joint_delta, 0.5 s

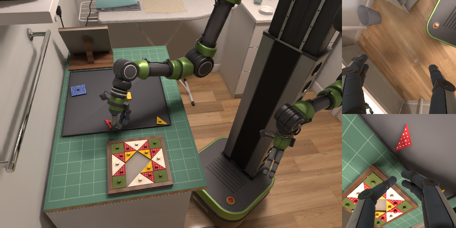R joints 10 11 99 22 -76 147, 581 -264 72, 0 1 -100, -91 -42 0, 9, tips 0 -14 146, 12 13 146, -12 12 147. L joints -10 -43 135 0 -109 28, 213 239 21, 36 24 -90, -89 -20 -41, 126, tips 0 75 145, 12 -74 147, -12 -74 147. Torso joints 658. Base. Camera 895 369 870, -47 -50 -73, -76 64 5

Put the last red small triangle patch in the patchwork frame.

R551511445392595657501t500500500i500500500m500500500 B500500500
